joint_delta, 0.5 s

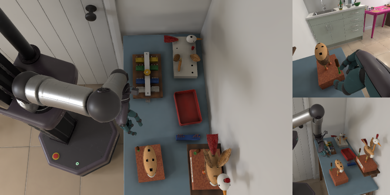R joints 3 64 40 121 80 -91 50, 448 31 966, 68 -18 -71, -23 -97 3, 17, tips 15 24 124, 15 70 125, 7 43 74, -10 41 66, -22 39 59. Torso joints 815. Base. Camera 569 -197 2178, -10 29 -95, 95 32 0

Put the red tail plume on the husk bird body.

R494471521543404579329500t501499500i500500500m499500500r500500500l500500500 T499
